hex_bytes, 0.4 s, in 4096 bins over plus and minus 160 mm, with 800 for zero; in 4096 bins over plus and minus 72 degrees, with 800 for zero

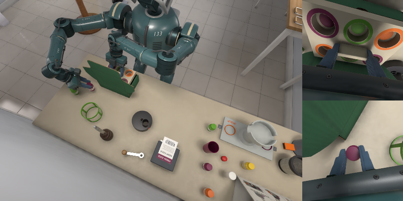R -368 733 437, 47 87 16, 32 1 -95, 28. L -199 711 506, -14 94 -31, 91 0 -41, 58. Base. Camera 1612, 1 91 41, 100 -1 0

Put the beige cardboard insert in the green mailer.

800800800800800800C8C82E8019597FA8037F386F800800800
